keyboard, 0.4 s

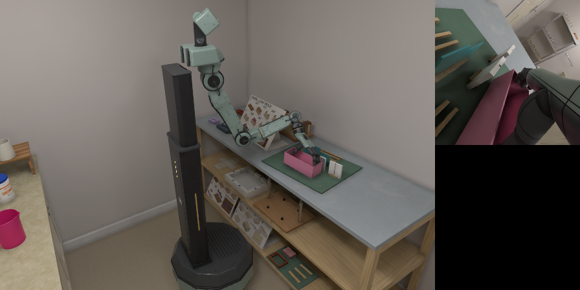R 465 1002 1658, -23 96 -18, 61 0 -79, 115, tips 18 -35 132, 28 150 130, 6 150 129, -16 156 123. Base. Camera 1080, -2 47 88, 100 5 0

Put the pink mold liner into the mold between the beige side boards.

> r29 thumb 1 -5 -5 index 0 3 -2 middle 0 3 -1 ring 0 -1 1
